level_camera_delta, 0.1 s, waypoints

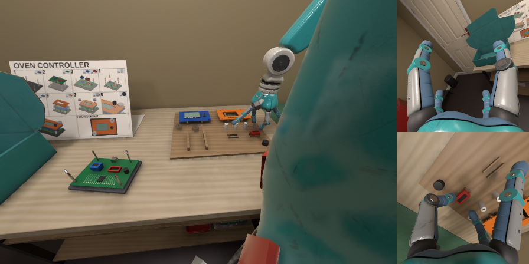R 226 274 430, 0 100 1, -11 -1 99, 38, tips 0 -26 123, 94 0 111, 0 26 123, -97 0 108. L -453 -26 -266, -60 7 80, 78 -17 60, 126, tips 0 73 123, 73 0 123, 0 -73 123, -73 0 123. Base. Head -55 36. Camera 343, 0 59 81, 100 0 0

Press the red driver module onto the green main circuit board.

R502512502500501500499t500500500i503500497m500500500r500500500 L500500500 B500500500 E502500
